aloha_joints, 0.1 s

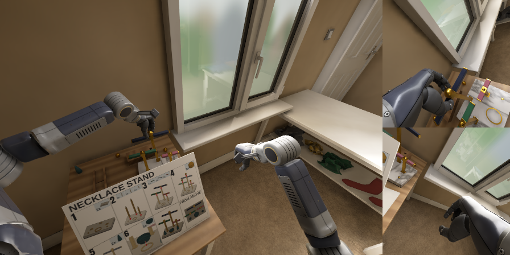R joints 41 40 -52 108 32 -91 10, 504 -165 929, 0 0 -100, 95 30 0, 11, tips 15 29 124, 15 65 125, 6 43 74, -10 40 66, -22 39 60. L joints 49 90 -87 84 70 -62 35, 610 239 987, -1 0 -100, -100 7 1, 29, tips 15 -25 124, 24 -69 126, 6 -68 125, -10 -41 62, -22 -39 55. Torso joints 562. Base. Head 4 39. Camera 119 7 1434, 77 6 -63, 7 -100 0
[0.854, 1.571, -1.520, 1.462, 1.215, -1.079, 0.618, 0.30, 0.015, -0.025, 0.124, 0.024, -0.069, 0.126, 0.006, -0.068, 0.125, -0.010, -0.041, 0.062, -0.022, -0.039, 0.055, 0.715, 0.695, -0.915, 1.880, 0.557, -1.588, 0.180, 0.11, 0.015, 0.029, 0.124, 0.015, 0.065, 0.125, 0.006, 0.043, 0.074, -0.010, 0.040, 0.066, -0.022, 0.039, 0.060, 0.562, 0.000, 0.000, 0.000, 0.075, 0.685]

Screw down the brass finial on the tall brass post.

[0.749, 1.601, -1.552, 1.469, 1.032, -1.291, 1.136, 0.30, 0.015, -0.025, 0.124, 0.024, -0.069, 0.126, 0.007, -0.069, 0.125, -0.010, -0.041, 0.063, -0.021, -0.039, 0.058, 0.715, 0.695, -0.914, 1.879, 0.558, -1.588, 0.180, 0.11, 0.015, 0.029, 0.124, 0.016, 0.065, 0.125, 0.006, 0.043, 0.074, -0.010, 0.040, 0.066, -0.021, 0.039, 0.059, 0.562, 0.000, 0.000, 0.000, 0.075, 0.685]
